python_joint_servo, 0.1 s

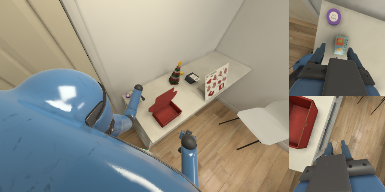R joints -29 -13 118 -18 -78 19, 436 -90 160, 54 -5 -84, 13 -98 14, 30. L joints 25 16 75 -15 -78 51, 510 483 81, 9 33 -94, 97 -26 1, 73. Torso joints 845. Base. Camera 87 47 912, 48 36 -80, 60 -80 0
right.servo_j([-0.513, -0.220, 2.064, -0.315, -1.368, 0.329])
right.gripper.move(0.030)
left.servo_j([0.438, 0.277, 1.317, -0.268, -1.368, 0.894])
left.gripper.move(0.073)
torso.move(0.845)
base.move(0.000, 0.000, 0.000)

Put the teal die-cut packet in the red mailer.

right.servo_j([-0.503, -0.221, 2.063, -0.309, -1.363, 0.321])
left.servo_j([0.433, 0.276, 1.319, -0.271, -1.371, 0.899])
base.move(-0.006, 0.019, -0.052)
